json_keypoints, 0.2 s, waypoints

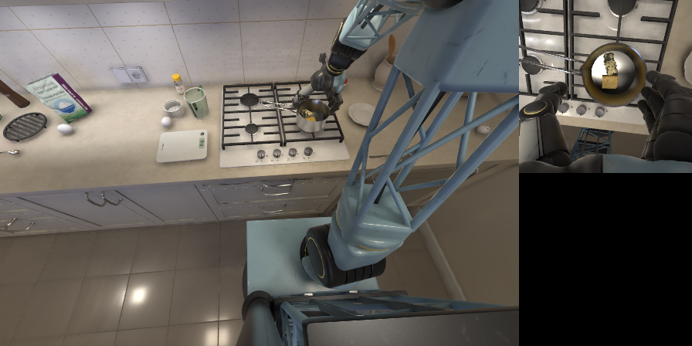R 629 -55 165, 22 8 -97, 7 -100 -7, 133, tips 0 -80 176, 30 77 179, 0 76 178, -30 76 178. Base. Camera 7 200 713, 49 -2 -87, -5 -100 0
{"arm": {"points": [602.5, -64.5, 281.4, 623.7, 21.0, 169.8, 634.5, -130.8, 159.8], "thumb": [0.0, -79.9, 176.3], "index": [30.3, 76.6, 178.6], "middle": [0.0, 76.0, 178.4], "ring": [-30.3, 76.3, 178.2]}, "base": [0.0, 0.0, 0.000]}

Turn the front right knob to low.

{"arm": {"points": [569.2, -59.3, 279.7, 605.6, 16.2, 169.8, 579.9, -117.8, 154.9], "thumb": [0.0, -73.4, 176.3], "index": [30.3, 66.7, 178.6], "middle": [0.0, 65.0, 178.4], "ring": [-30.3, 65.8, 178.2]}, "base": [0.1, 0.0, 0.000]}
